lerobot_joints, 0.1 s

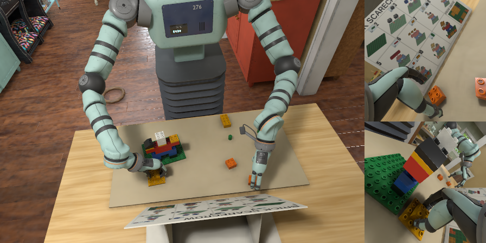R joints 50 39 -52 59 123 -78 -63, 512 -190 811, 3 1 -100, -10 99 0, 26, tips 12 18 104, 17 56 105, 4 57 105. L joints 42 31 -39 77 53 -64 38, 579 159 833, 0 0 -100, -94 33 0, 68, tips 13 1 105, 18 -79 105, 3 -79 105. Torso joints 301. Base. Camera 965 -72 1594, -67 0 -75, 9 99 -8
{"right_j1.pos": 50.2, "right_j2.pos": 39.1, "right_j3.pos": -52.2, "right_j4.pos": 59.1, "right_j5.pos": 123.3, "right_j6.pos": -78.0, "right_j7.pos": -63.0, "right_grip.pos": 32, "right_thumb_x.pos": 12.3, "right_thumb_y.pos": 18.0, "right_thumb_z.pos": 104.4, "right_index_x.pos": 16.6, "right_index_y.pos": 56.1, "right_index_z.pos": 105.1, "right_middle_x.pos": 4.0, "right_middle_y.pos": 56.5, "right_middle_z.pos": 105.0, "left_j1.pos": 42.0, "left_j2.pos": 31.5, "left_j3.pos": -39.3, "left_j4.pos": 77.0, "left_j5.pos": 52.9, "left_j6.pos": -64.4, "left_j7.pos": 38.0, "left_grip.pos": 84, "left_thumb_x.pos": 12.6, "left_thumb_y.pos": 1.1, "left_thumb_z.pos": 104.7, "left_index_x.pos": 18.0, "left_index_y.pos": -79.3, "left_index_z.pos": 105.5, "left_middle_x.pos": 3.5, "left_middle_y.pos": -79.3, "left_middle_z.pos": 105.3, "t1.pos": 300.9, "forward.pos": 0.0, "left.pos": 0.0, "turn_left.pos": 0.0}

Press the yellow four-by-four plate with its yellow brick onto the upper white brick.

{"right_j1.pos": 50.1, "right_j2.pos": 38.2, "right_j3.pos": -52.2, "right_j4.pos": 57.4, "right_j5.pos": 123.2, "right_j6.pos": -78.0, "right_j7.pos": -64.0, "right_grip.pos": 13, "right_thumb_x.pos": 14.5, "right_thumb_y.pos": 42.4, "right_thumb_z.pos": 97.3, "right_index_x.pos": 16.5, "right_index_y.pos": 41.8, "right_index_z.pos": 100.5, "right_middle_x.pos": 4.2, "right_middle_y.pos": 47.9, "right_middle_z.pos": 102.4, "left_j1.pos": 42.2, "left_j2.pos": 31.3, "left_j3.pos": -39.3, "left_j4.pos": 76.6, "left_j5.pos": 53.0, "left_j6.pos": -64.4, "left_j7.pos": 37.9, "left_grip.pos": 84, "left_thumb_x.pos": 12.7, "left_thumb_y.pos": 1.0, "left_thumb_z.pos": 104.7, "left_index_x.pos": 17.9, "left_index_y.pos": -79.5, "left_index_z.pos": 105.4, "left_middle_x.pos": 3.7, "left_middle_y.pos": -79.1, "left_middle_z.pos": 105.2, "t1.pos": 300.4, "forward.pos": 0.1, "left.pos": -0.1, "turn_left.pos": 0.0}
